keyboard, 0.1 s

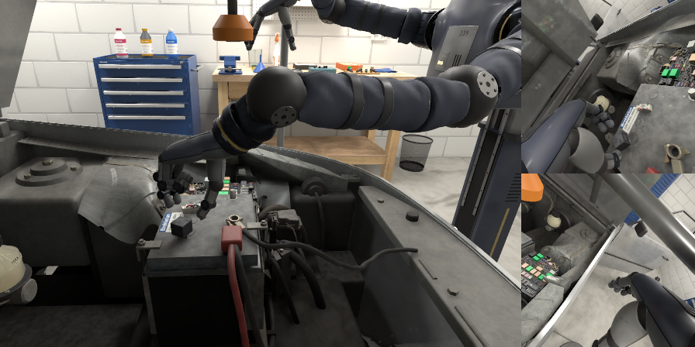R 29 39 931, 0 100 0, -100 0 -5, 96, tips 15 -12 123, 21 106 124, 4 106 125, -13 107 122, -28 104 102. L -110 249 436, -22 97 -8, 89 17 -42, 38, tips 15 -20 124, 24 -73 125, 6 -74 125, -10 -40 66, -21 -39 60. Camera 1173, 1 41 91, 100 -1 0

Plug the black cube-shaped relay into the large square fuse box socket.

L> a1 w1
